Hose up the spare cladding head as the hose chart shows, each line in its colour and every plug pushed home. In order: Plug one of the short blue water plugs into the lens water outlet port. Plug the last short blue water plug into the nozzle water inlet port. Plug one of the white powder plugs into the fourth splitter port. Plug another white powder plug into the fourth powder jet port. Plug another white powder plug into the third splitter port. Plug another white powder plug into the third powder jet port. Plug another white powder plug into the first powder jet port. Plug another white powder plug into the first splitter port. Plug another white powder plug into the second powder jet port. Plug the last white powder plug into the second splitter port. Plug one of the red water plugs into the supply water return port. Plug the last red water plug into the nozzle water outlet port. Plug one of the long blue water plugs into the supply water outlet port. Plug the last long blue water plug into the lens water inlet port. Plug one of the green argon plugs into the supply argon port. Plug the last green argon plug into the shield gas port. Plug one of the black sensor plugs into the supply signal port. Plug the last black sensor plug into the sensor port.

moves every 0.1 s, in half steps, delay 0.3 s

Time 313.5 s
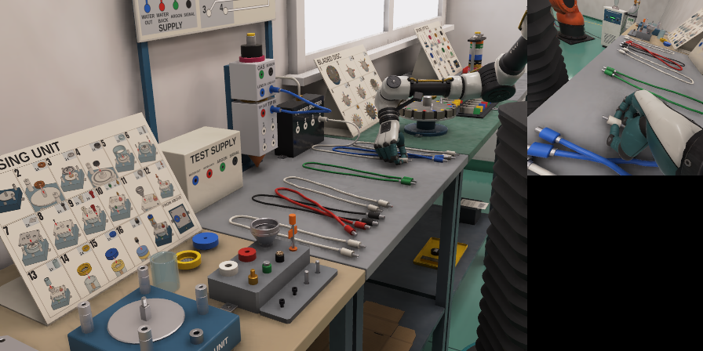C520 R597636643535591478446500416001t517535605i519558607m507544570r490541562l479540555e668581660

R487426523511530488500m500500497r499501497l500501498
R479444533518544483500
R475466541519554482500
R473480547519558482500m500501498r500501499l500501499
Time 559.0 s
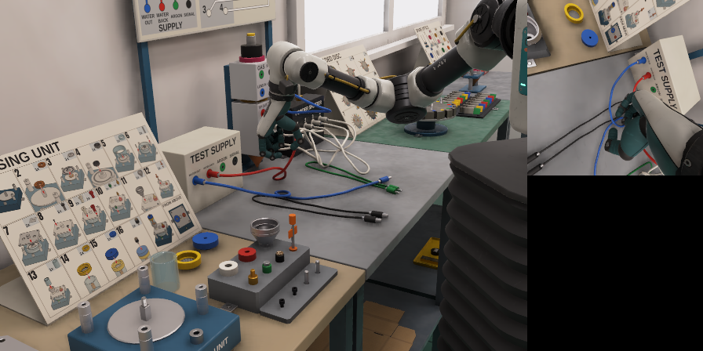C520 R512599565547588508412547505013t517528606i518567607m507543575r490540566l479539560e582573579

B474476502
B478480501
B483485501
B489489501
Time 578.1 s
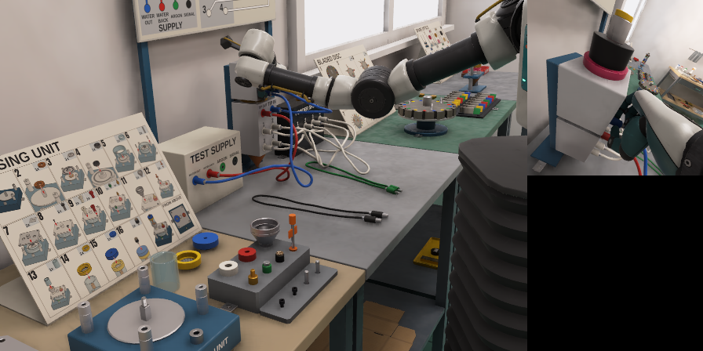C520 R499579631488594533554478581007t515532606i518562608m507545562r490543556l478542551e560562558

R558452478498486494500t500495499i499506500m500500505r500500504l500500503
R577464499498480482500t499486506i498517509r500500502l500500502
R587482526497470471500t499482514i498520517r500500502
R589494539497464463500t499482517i499514515r500500502
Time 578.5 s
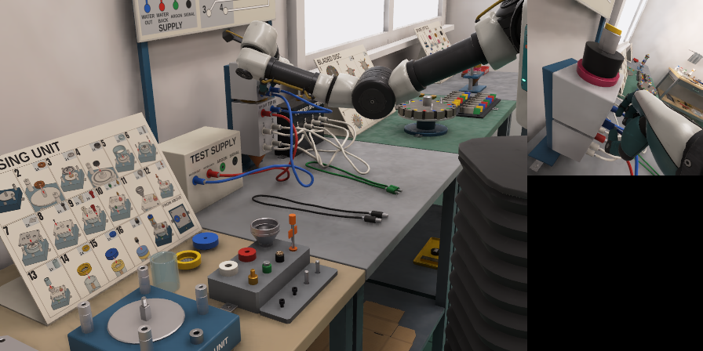C520 R502573629488594532551478583014t516526607i517567607m507544571r490541562l478540557e562565559

R586498539499464460500t502489511l501500501
R582504532500464454500t501495504i500503502r500499501
R580508526500462450500t499499501l501499501
R575514522500464447500t499499500
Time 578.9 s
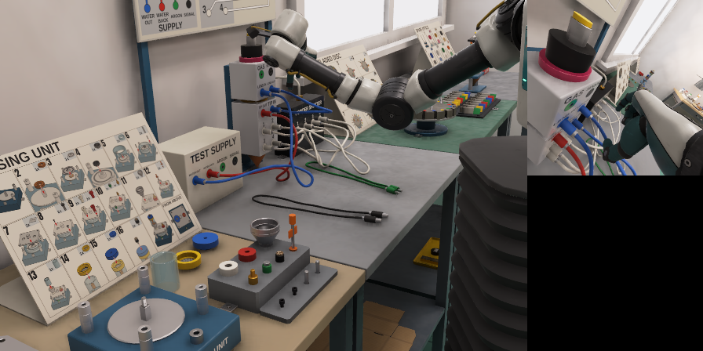C520 R520569633500596529527472592043t516508620i515588623m507543574r490541565l478540559e576573571

R571520520500464442500t499499500
R569524516497466442500
R567526513495468438500
R564530510493472440500
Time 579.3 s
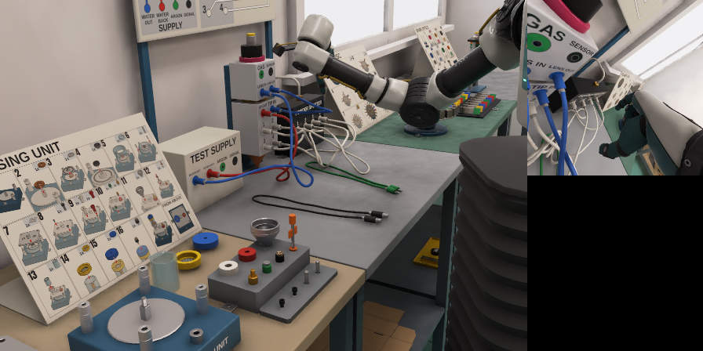C520 R538571639526591533489468594050t515503625i515591625m507543574r490540566l479539560e595575583

R564534505490472439500
R563536504489474437500
R564538503487474437500
R562540499485476438500
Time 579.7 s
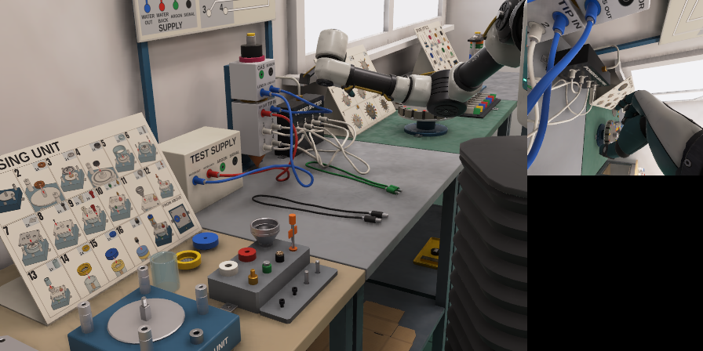C520 R554577643555573541455485588050t515502625i515591625m507543574r490540566l479539560e612572592

R563542497482476437500
R560548493479478440500
R562548492477480441500
R565550490474480440500
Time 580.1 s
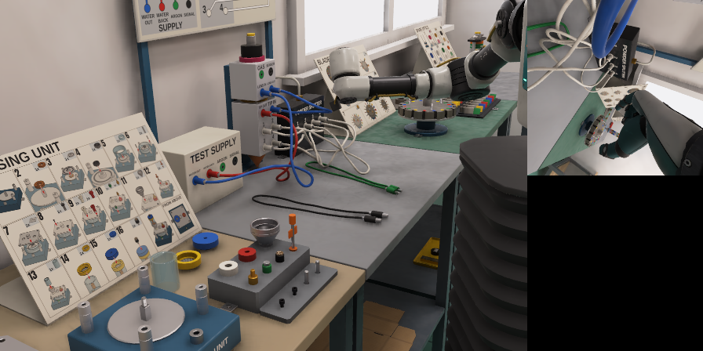C520 R568585645575545549439519577050t515502625i515591625m507543574r490540566l479539560e626565598

R563548489472480444500
R549536491478486457500
R534522494486492471500
R518510495491496487500
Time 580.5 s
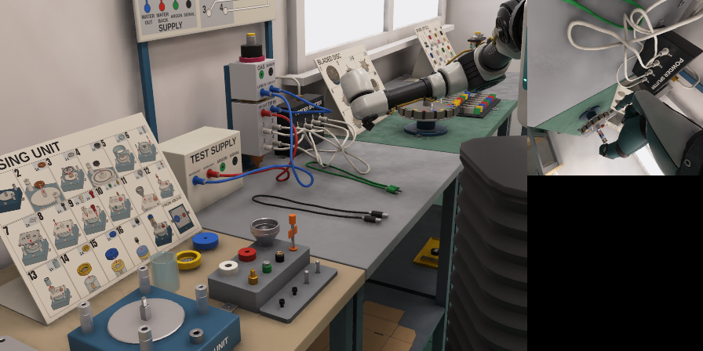C520 R583596644581516557446559560050t515502625i515591625m507543574r490540566l479539560e634559601

hold
R501496497500500500500
hold
B500501500
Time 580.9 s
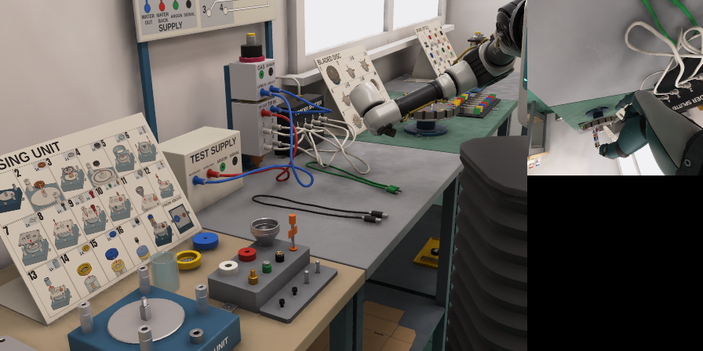C520 R591602643578505562457577548050t515502625i515591625m507543574r490540566l479539560e637556602

B504507500
R499496498 B510517500
B517529500
B523540500
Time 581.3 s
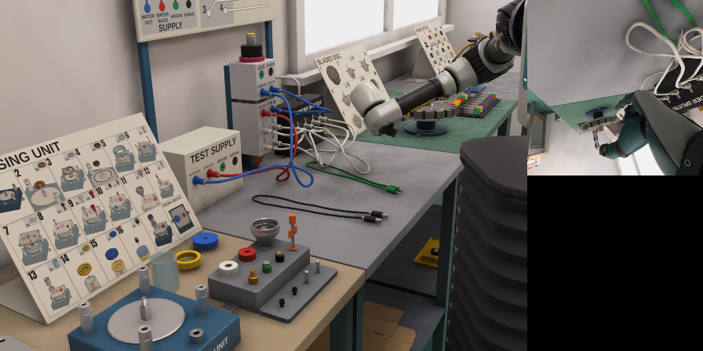C520 R591602642578505562457577548050t515502625i515591625m507543574r490540566l479539560e637555602

B528548500
B530551500
B530552500
B528548500
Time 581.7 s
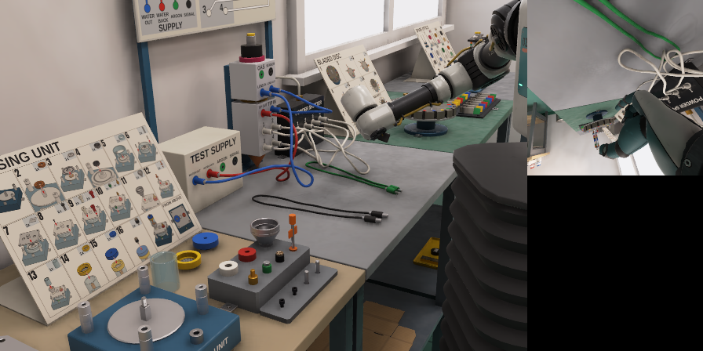C520 R582601629578505562457577548050t515502625i515591625m507543574r490540566l479539560e630556590

B525543501
B519534501
B513523500
B506511500
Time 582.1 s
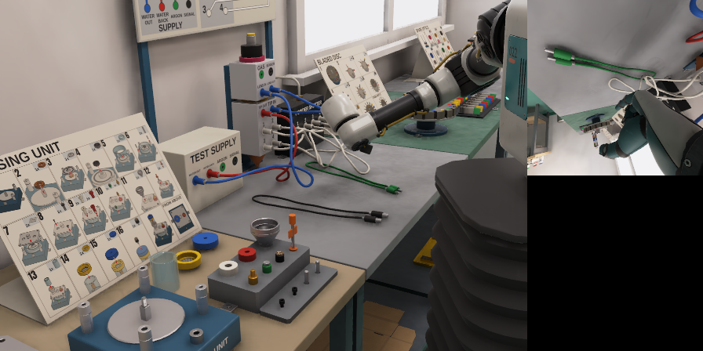C520 R568601607578505562457577548050t515502625i515591625m507543574r490540566l479539560e616555569

hold
hold
hold
hold
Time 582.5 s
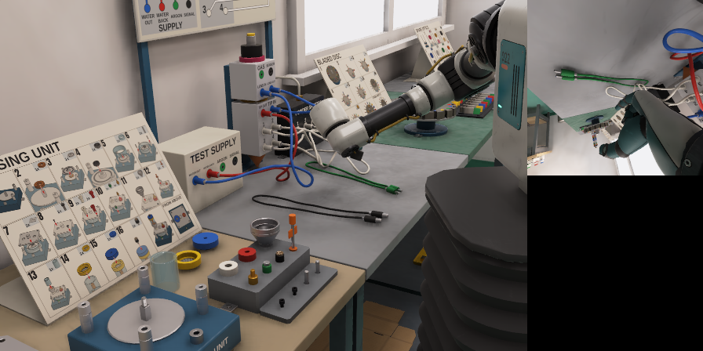C520 R562601599578504562458577548050t515502625i515591625m507543574r490540566l479539560e610555558

hold
hold
hold
hold
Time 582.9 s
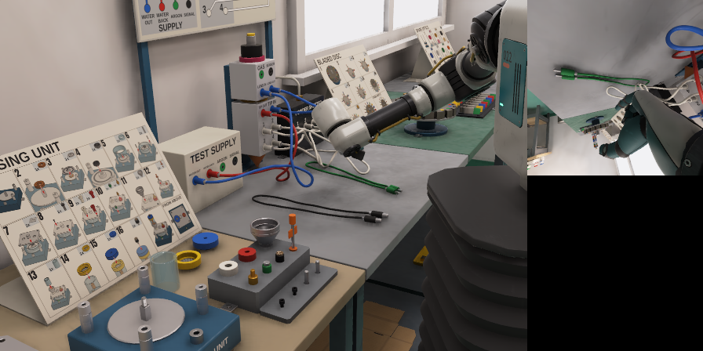C520 R563602599578505562457577547050t515502625i515591625m507543574r490540566l479539560e610555558

R517508503491504489500
R534518508478510478500
R551526514466514470500
R561530515457514464500
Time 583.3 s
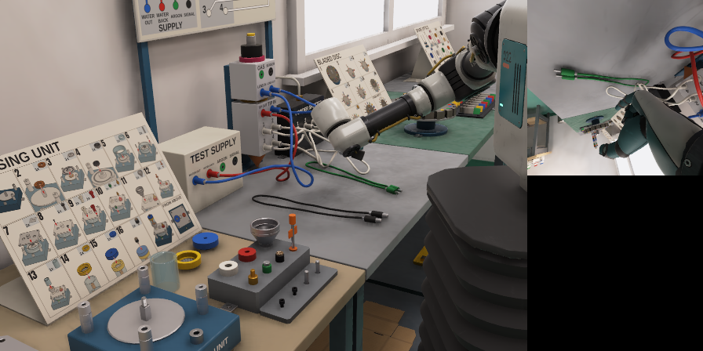C520 R563602599578505562458578547050t515502625i515591625m507543574r490540566l479539560e610555558

R568526512450514461500
R571518505448514462500
R572508503449512467500
R573504497447514471500
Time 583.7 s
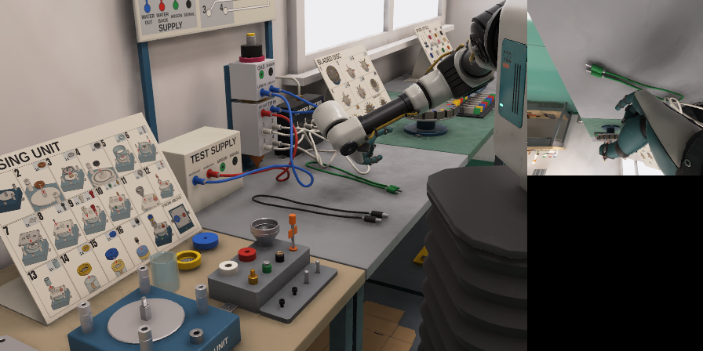C520 R575608602585500553484595525050t515502625i515591625m507543574r490540566l479539560e609554559

R571498491444516475500
R570496487444518477500
R567496484445522486500
R563496482445528496500
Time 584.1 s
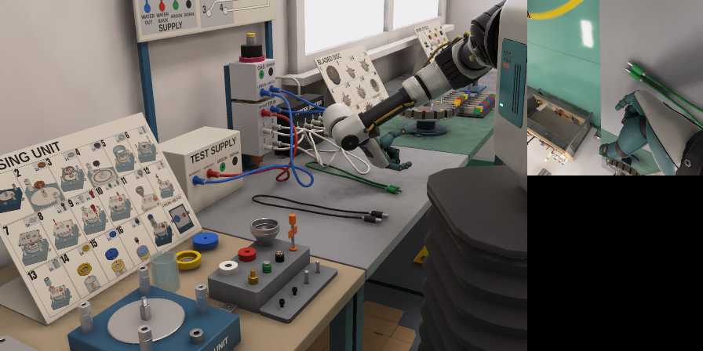C520 R589611603589498546507599491050t515502625i515591625m507543574r490540566l479539560e608549561

R554496483450532507500
R541500482457538519500
R525502483462542530500
R508502487469542540500
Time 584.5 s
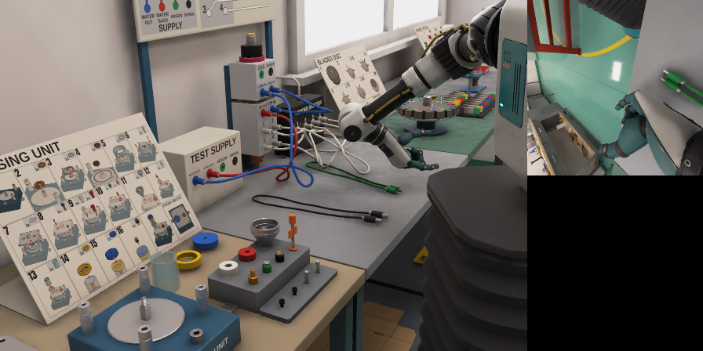C520 R605612599596506527510583445050t515502625i515591625m507543574r490540566l479539560e606543563

R490500492478540546500
R474498493482538553500
R455494497487530557500
R437488499490522560500
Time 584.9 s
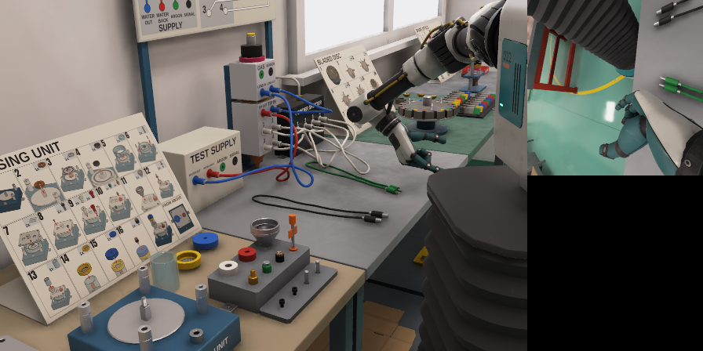C520 R609615596594534493472563427050t515502625i515591625m507543574r490540566l479539560e604540563

R425484500491514559500
R420484499496508558500
R415486499498502559500
R420492499501498555500
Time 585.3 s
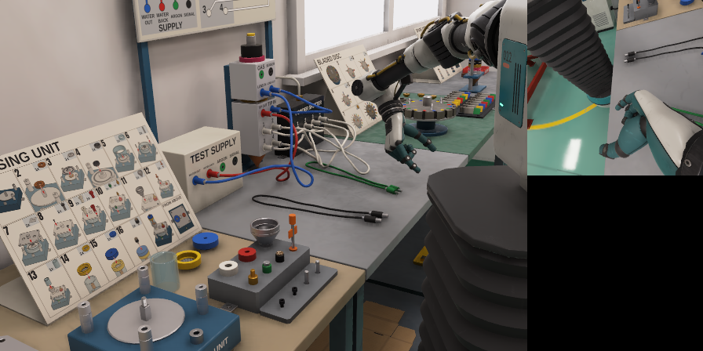C520 R599616596572564473439539431050t515502625i515591625m507543574r490540566l479539560e602537564

R445518489502500542500
R474542483502500528500
R498542482
R506528484
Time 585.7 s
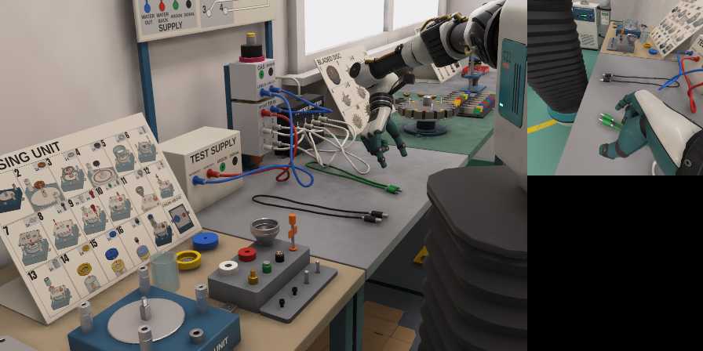C520 R577616597535589470427505432050t515502625i515591625m507543574r490540566l479539560e600537564

R507512488
hold
hold
hold
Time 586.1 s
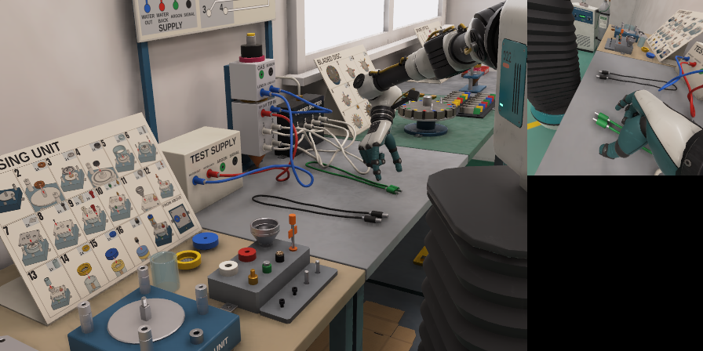C520 R576624595527591470427499432050t515502625i515591625m507543574r490540566l479539560e601544563

hold
R518502498502504499500
R536510503502506499500
R543512503500506500500
R536508500500506500500
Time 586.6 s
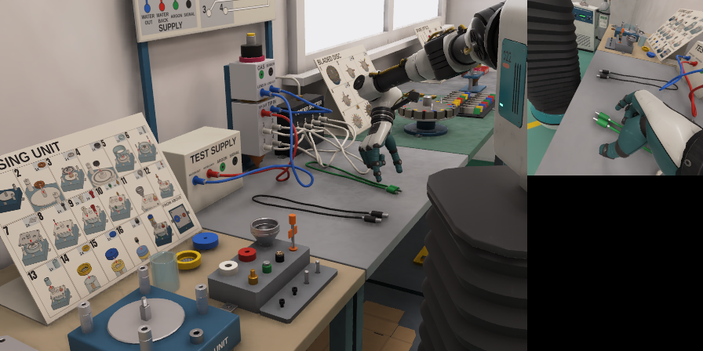C520 R577625595527591470427500432050t515502625i515591625m507543574r490540566l479539560e601544563

R521510496
R506512494
R499510491
R499508491e467522491
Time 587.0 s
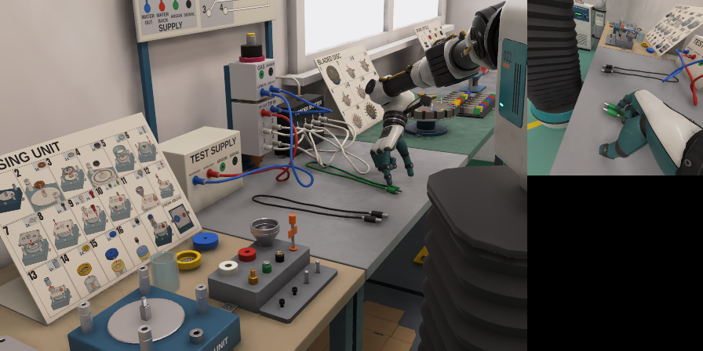C520 R585628598526591469424500435050t515502625i515591625m507543574r490540566l479539560e602548561

R499506491e484514494
R497504488i499495501e510504501
R493500486i499493501e535488505
R487500480i499492501
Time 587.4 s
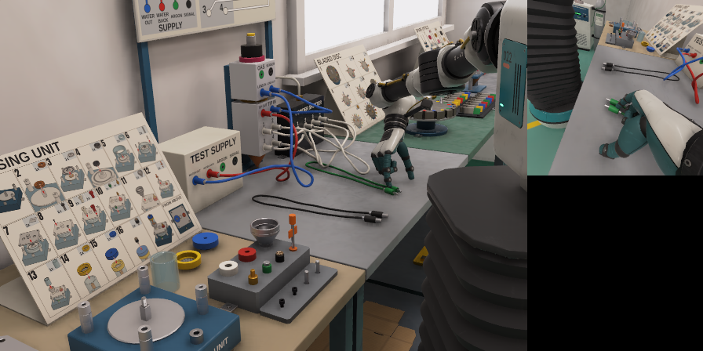C520 R584631597525591468424499436053t515502625i515596625m507543574r490540566l479539560e596554560

R479496473i500498500
R473492470i501502500
R473492470
R474492472500502500500i500502500
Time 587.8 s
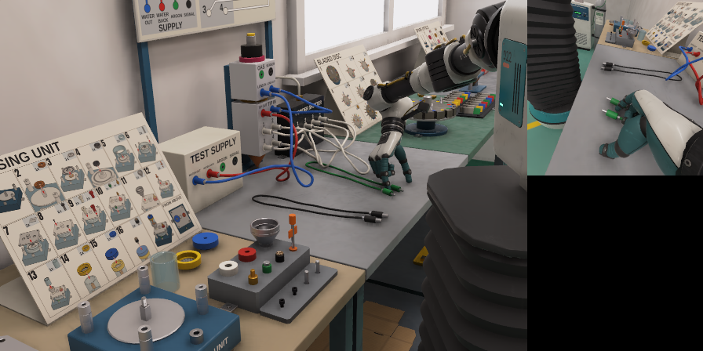C520 R583632596526591469424500435049t515502625i515589626m507543574r490540566l479539560e601551561

R487492485
R504492499
R511494502
hold
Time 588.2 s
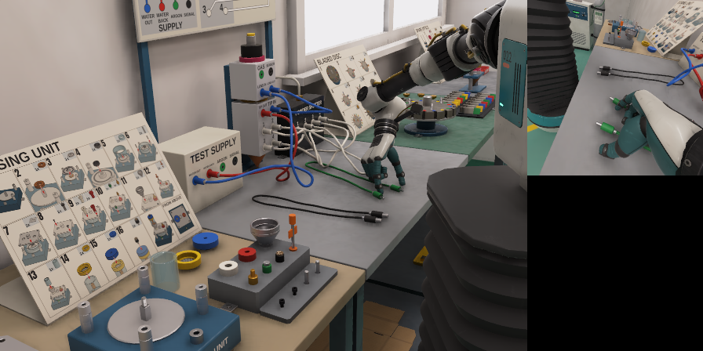C520 R576632590527591469423500436050t515502625i515591626m507543574r490540566l479539560e604544562

hold
hold
hold
hold
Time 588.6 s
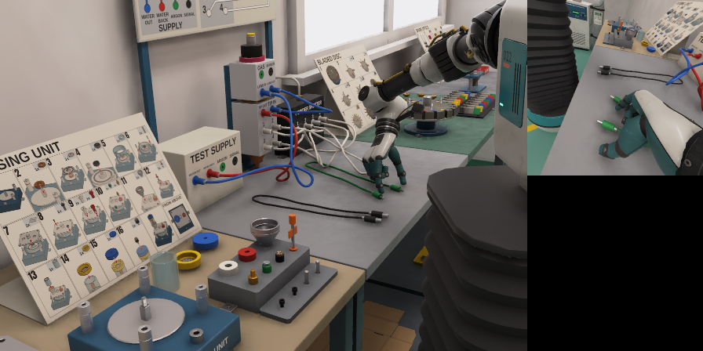C520 R578632591526591469423500436050t515502625i515591626m507543574r490540566l479539560e604545562

R500492493
R499492491
hold
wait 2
R505494497
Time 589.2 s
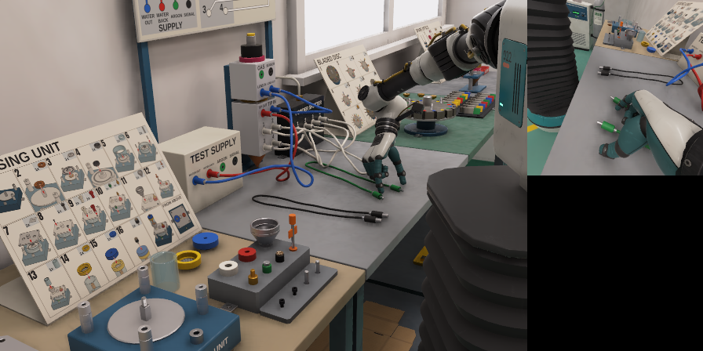C520 R578631591526591469423500436050t515502625i515591626m507543574r490540566l479539560e604544563

R508494497t500501499i500497497
R507494496t500507495i500490486
R504494495t500511486i501488482
Rt500511483i501490486
Rt501509487i502490494
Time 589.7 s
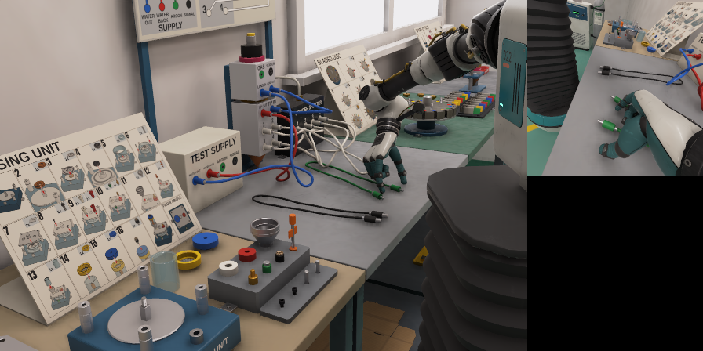C520 R578631591526591469423500436048t515503624i515588624m507543574r490540566l479539560e604544562

Rt501511494i501490499
Rt501510498i500495500
Rt500503500i500496501
Ri500498500
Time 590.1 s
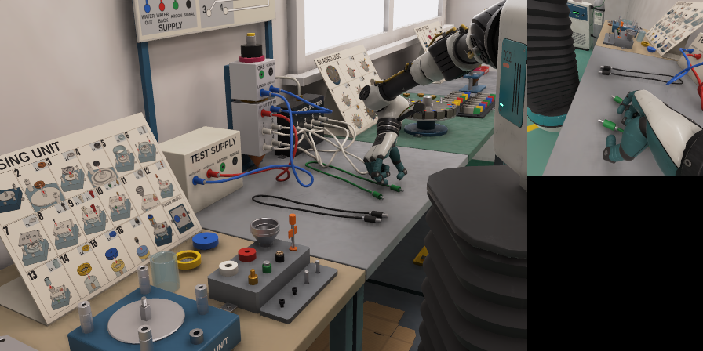C520 R579631591526591469423500436026t516518607i517573607m507543574r490540566l479539560e605544562

Rt500499500
Rt501503500i500499500
Rt500502500
Rt500503499i501496499m500500499r500501499l500500499
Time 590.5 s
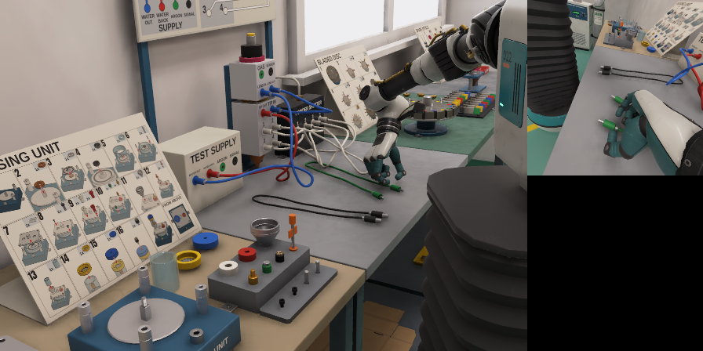C520 R579631591526591469423500436018t516523607i517567608m507543574r490540566l479539560e605544562

Rt500502500i500499500m499500500r500501500l500501500
Rt500503499i500497499r500500499l500500499
R502502492t500501500i499502500m500500501r500500501l500500501
R505510489i500502500
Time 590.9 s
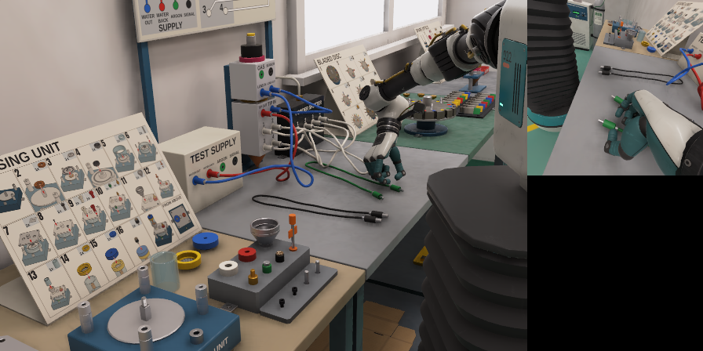C520 R579631591526591469423500436013t517526606i518565607m507543574r490540566l479539559e605544562

R506512487
R505512489
R503512491l500500499
R501510490
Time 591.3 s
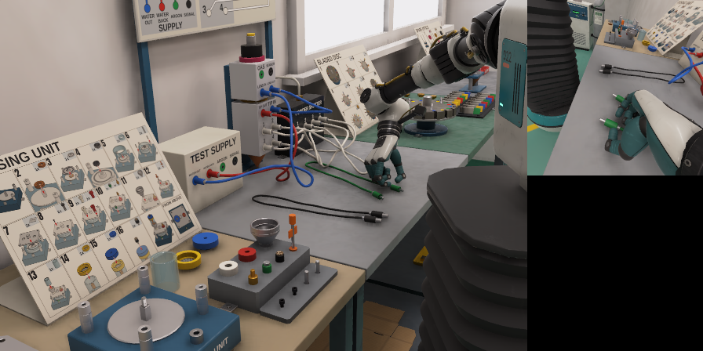C520 R579633591526591469423500436012t517528606i517566607m506543574r490540566l479539560e605546562

R502502492
hold
R501496494
hold
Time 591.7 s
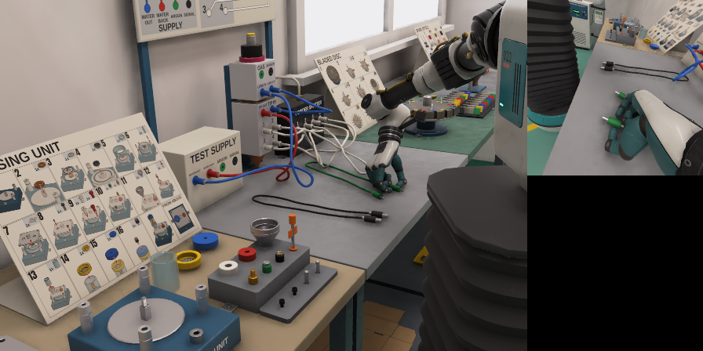C520 R580637590526591469423500436013t517528606i518567607m506543574r490540567l479539559e605549561

R501496494
Rt500504501i500495501
R501494494
R499494496i500495500
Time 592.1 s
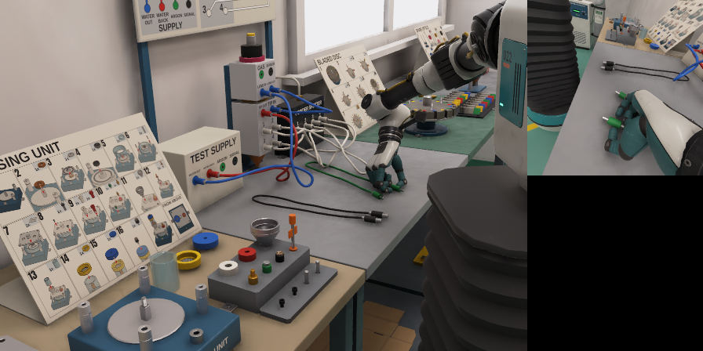C520 R580637590526591469423500436012t517528606i518567607m506543574r490540567l479539559e605549561

R499494496t500502500i501495500
R501494494t500502500i501495500
Rt500502500i501495500
Rt500502498i500496497m500500499r500500499
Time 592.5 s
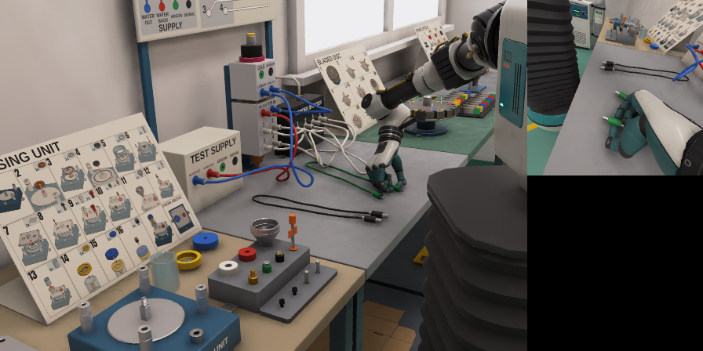C520 R580637590526591469423500436006t518532607i518562608m506543574r490540567l479539559e605549561

Rt501512493i502488492m500500497r500500497l500500498
Rt503520487i504482486l501500497
R498494494t503522487i504481487m500500497r500500497
Rt503521488i504481488m500500497r500500497l501501497
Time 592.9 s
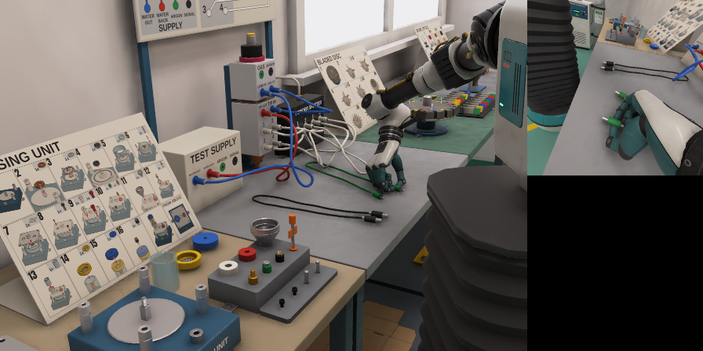C520 R580637590526591469423500436004t517532606i518558608m506543574r490540566l479539559e605549561

Rt502516492i503484492m500500497r500500497
R501490494t501511495i502488495m500500497r500500497l500500498
R503472498t501509496i501490496m500500497r500500497l500500498
R506454501i501489494m500500497l500500498
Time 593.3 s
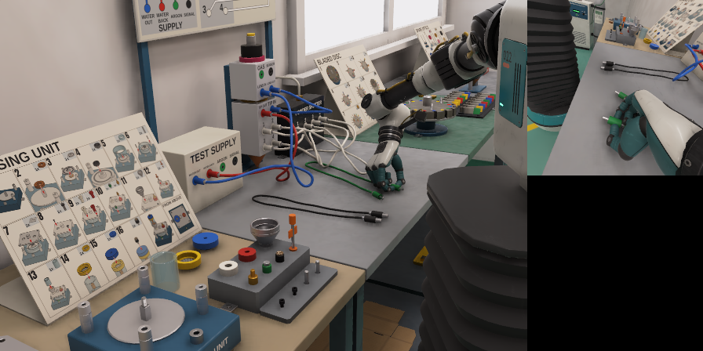C520 R580637590526591469423500436001t518535605i519557607m506543570r490540562l479540555e605549561

R504446499m500500497r500501497l500501498
R501448494
R485458474496496498500m500501498l500501499
R459476436489486491500r499501499l500501499
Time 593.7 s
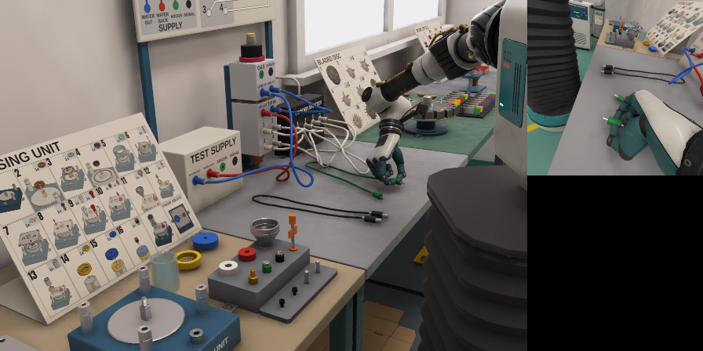C520 R580631591526591469423500436002t517534606i518558608m507543566r490540559l479540553e605543563

R440490408485480488500t502511494i503488493
R433494400488480489500t502512493i503487492m500501499r499501499
R428490404493480490500t502515492i502485490r500502499
R424484411500480493500t503517490i500483489
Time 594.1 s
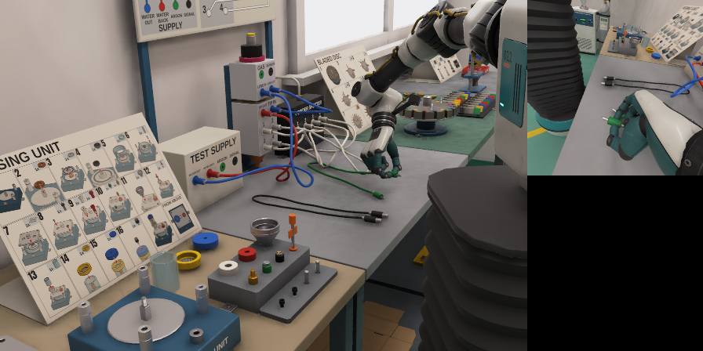C520 R576625585531589467427500432002t517534606i518558608m507544564r490541557l478541551e598531565

R422480420507484496500t503520488i504481487
R419476426512488497500t503522486i505479485
R416474436518496498500
R413474443523506499500
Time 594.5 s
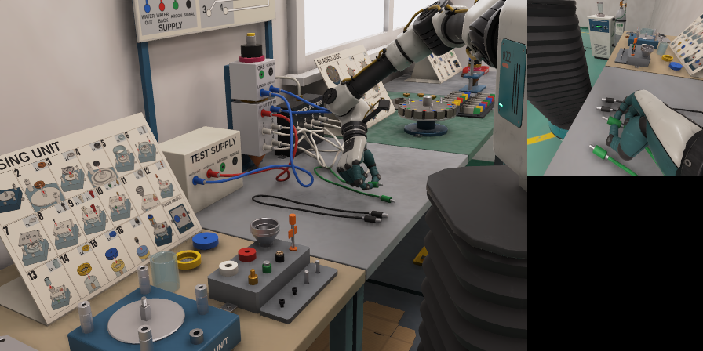C520 R559624563544584469440503420002t518534606i518557608m507545563r490543556l478541551e596529565

R413476450524516500500
R416478460526524502500
R418478468524532500500
R422478477524540500500
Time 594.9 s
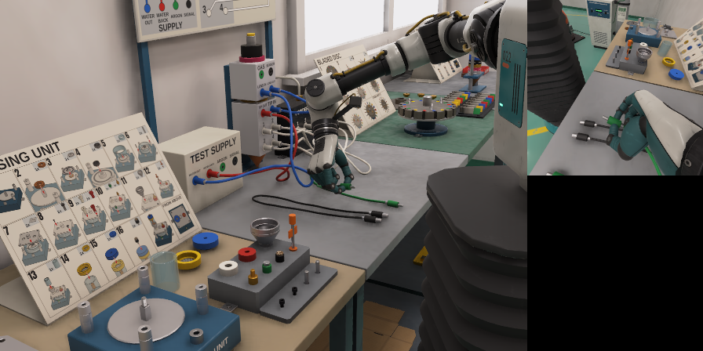C520 R540619550546587482440516421002t518535606i518557608m507545563r490543556l478541551e598535564

R426480487522548500500
R432482492519554499500
R438486498516560499500
R446486505514562500500
